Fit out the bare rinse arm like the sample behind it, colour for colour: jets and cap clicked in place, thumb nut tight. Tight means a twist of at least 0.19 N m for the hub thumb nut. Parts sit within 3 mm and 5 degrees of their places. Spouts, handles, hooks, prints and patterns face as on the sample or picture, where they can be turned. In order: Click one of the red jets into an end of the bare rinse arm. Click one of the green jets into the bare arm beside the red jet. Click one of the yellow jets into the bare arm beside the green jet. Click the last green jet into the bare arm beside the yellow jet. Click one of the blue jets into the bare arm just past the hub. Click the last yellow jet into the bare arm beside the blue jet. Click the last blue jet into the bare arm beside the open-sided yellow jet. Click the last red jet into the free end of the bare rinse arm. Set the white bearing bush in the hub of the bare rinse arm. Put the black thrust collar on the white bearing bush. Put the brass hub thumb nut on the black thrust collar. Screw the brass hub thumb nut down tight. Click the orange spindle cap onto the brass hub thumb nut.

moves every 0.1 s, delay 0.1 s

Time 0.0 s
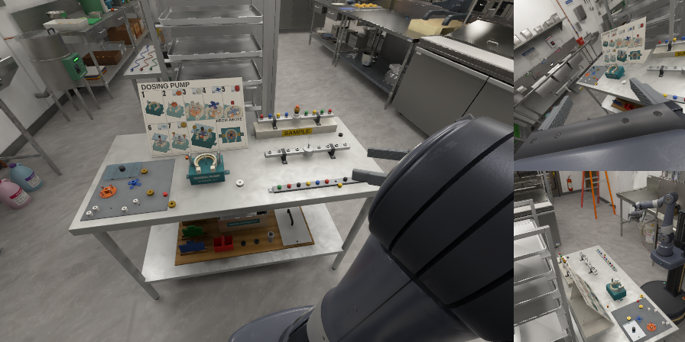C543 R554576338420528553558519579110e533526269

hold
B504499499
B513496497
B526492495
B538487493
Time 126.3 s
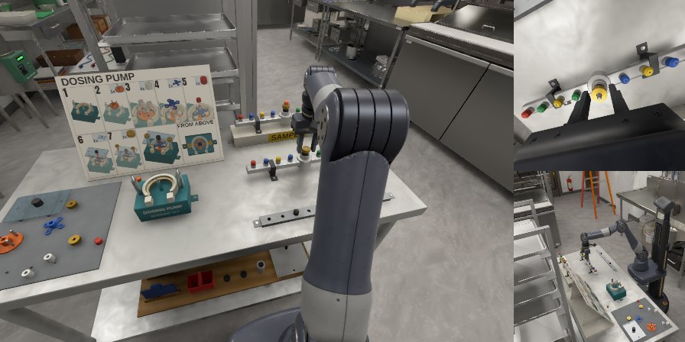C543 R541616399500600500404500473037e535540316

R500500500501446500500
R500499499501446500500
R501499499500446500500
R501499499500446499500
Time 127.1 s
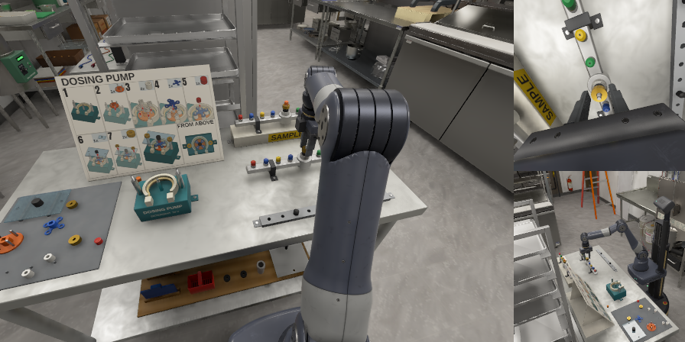C543 R541616399500600500534500406037e535540316

R501500500500448500500
R501500500501455500500
R500500499501468500463
R500499499500495500500
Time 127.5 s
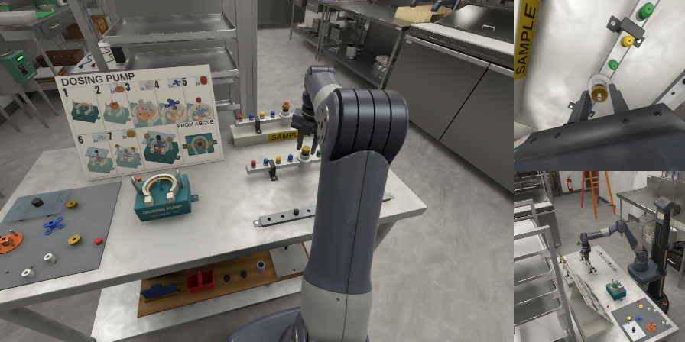C543 R541616399500600500590500456037e535540316

R500499499500523500500
R500499499500541500500
R500499499500550500500
R500499499500554500500
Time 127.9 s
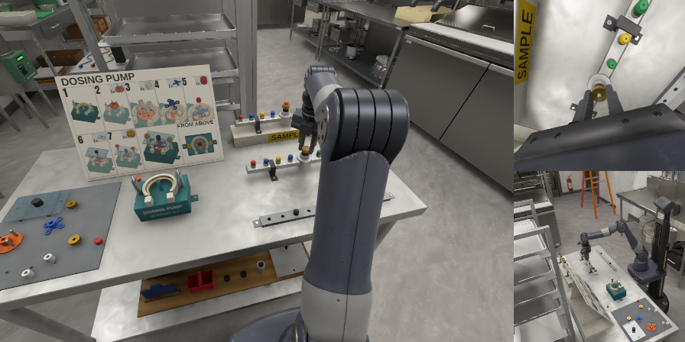C543 R541616399500600500577500437025e535540316

R500500499500554500500
R500500499500554500500
R500500499500555500500
R500500499499554501500
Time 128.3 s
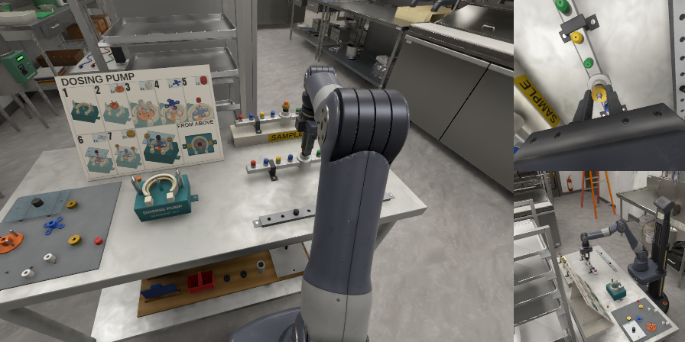C543 R541616399500600501506501400025e535540316

R500500499499553501500
R500500499500553500500
R500500499500555500500
R500500499500555501500
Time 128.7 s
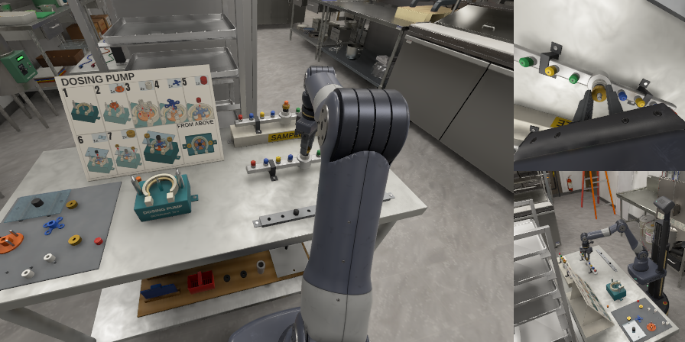C543 R541616399500600501432501427025e535540316

R500500499500554501500
R500500499500554501500
R500500499500554501500
R500500499500553501500
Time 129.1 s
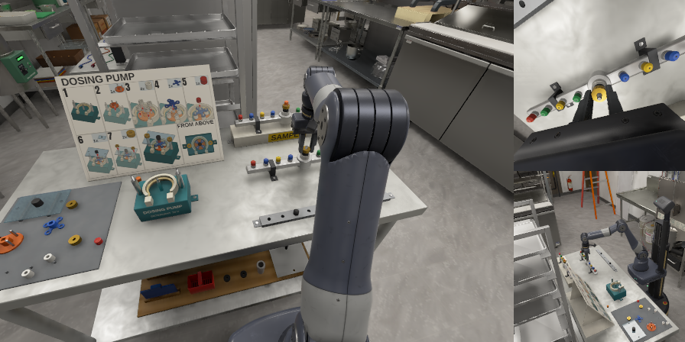C543 R541616399501600501400501501025e535540316

R500500499500552501500
R500499499500487500500
hold
hold
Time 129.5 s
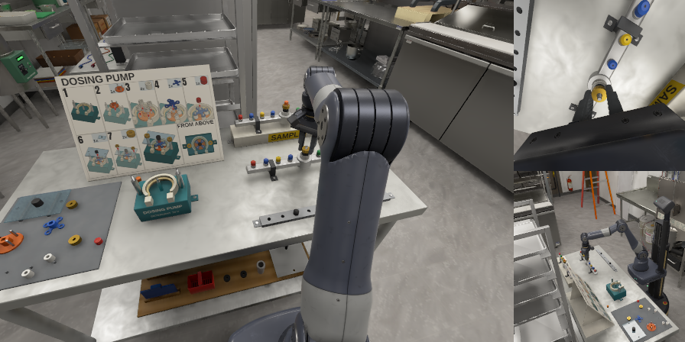C543 R541616399500600500410500543025e535540316

hold
hold
R500499500500504500500
R500499500500509500500
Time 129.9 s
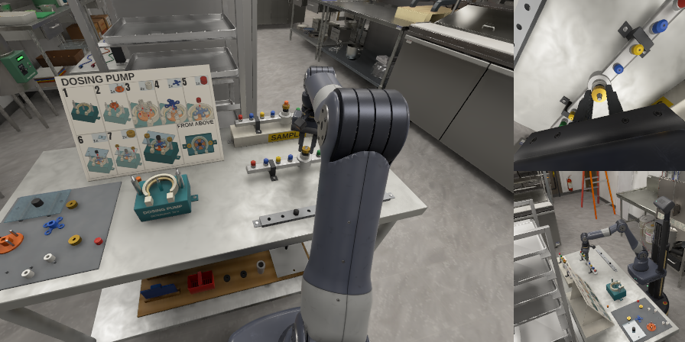C543 R541616399500600500405500530025e535540316

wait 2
R500499500500502500500
hold
R500499500501502500514
hold
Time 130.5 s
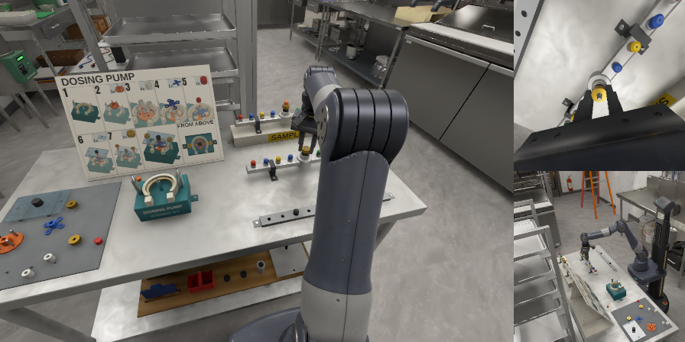C543 R541616399500600500407500536025e535540316

hold
R501500499
R501500499500503500500
R500499499500514500500
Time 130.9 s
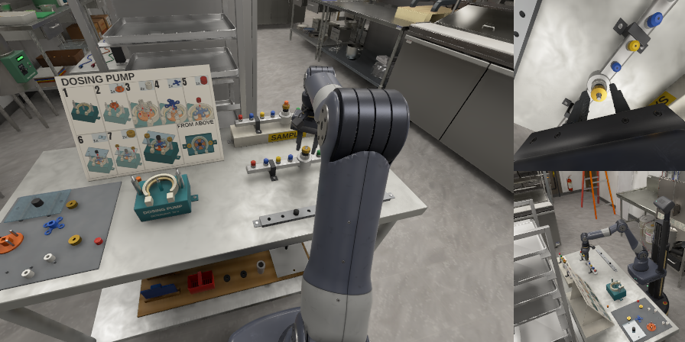C543 R541616399500600501407500538039e535540316

R500498499500527500500
R500497499500538500500
R500497499500547501500
R500498499500549501500
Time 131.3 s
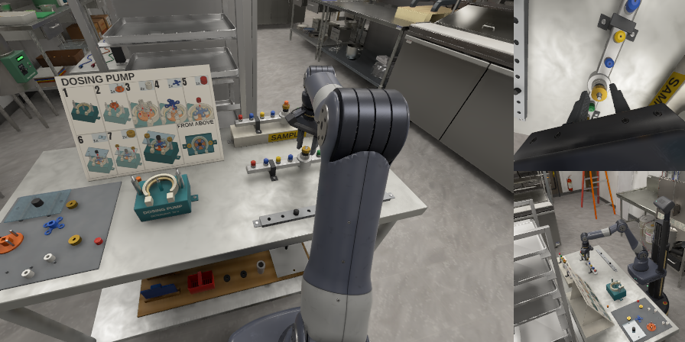C543 R541616399501600501428500569039e535540316

R501498499500550500500
R501497499500550500500
R500497499500551500500
R500498499500550500500
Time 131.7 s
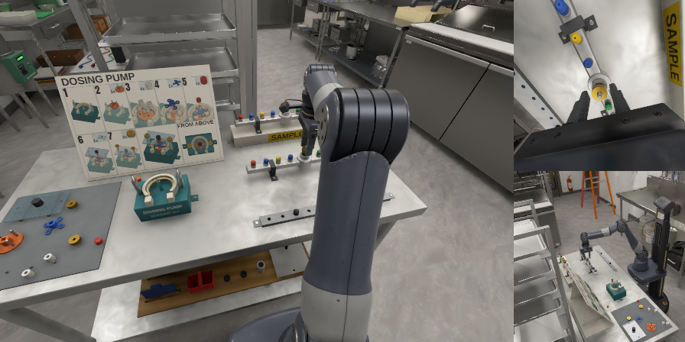C543 R541615399501600500496500600039e535540316

R500498499501548500500
R500497500501542501500
R499496499500531501500
R494490498500517500500
